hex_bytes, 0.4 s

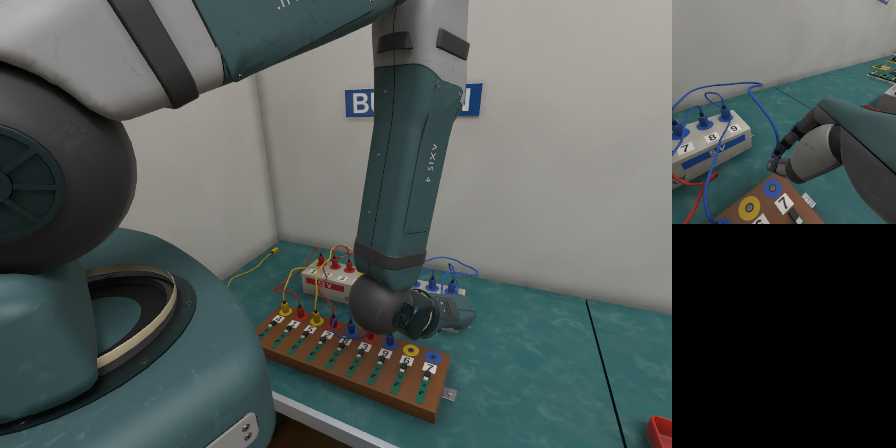R 156 396 464, 3 81 58, 100 -5 3, 1, tips 16 36 124, 16 57 126, 7 45 63. Base. Camera 508, -2 39 92, 100 6 0

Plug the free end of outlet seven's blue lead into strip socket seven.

7407E88F5800800800FFF8047F880A80280B800800800800800800800
